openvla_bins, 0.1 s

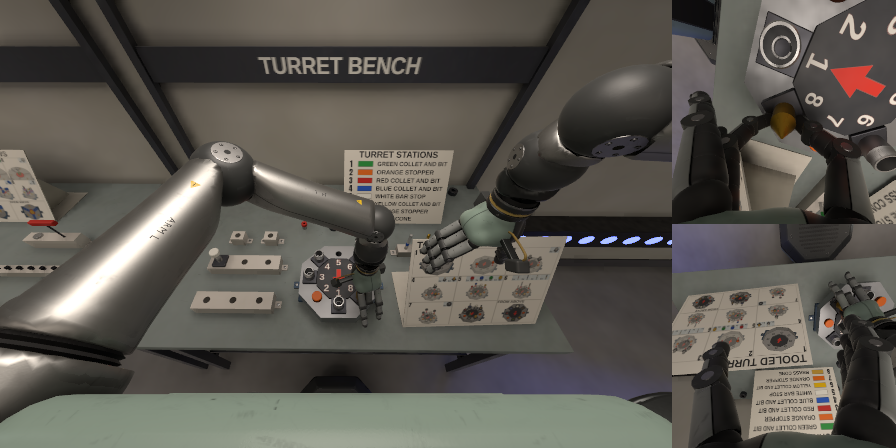R 263 70 459, 0 64 77, -100 0 0, 126, tips 0 -75 145, 23 74 147, 0 74 147, -23 74 147. L 78 208 678, -1 68 73, -28 -71 65, 20, tips 0 19 144, 23 -87 142, 0 -19 146, -23 -78 145. Base. Head 0 50. Camera 752, 0 -64 -77

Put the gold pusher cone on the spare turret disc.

128 128 128 128 128 128 255 128 128 128 128 128 128 128 128 128 128 128 128 128 128 128 128 128 128 14 128 137 132 128 128 128 128 114 136 128 128 128 128 128 128 128 128
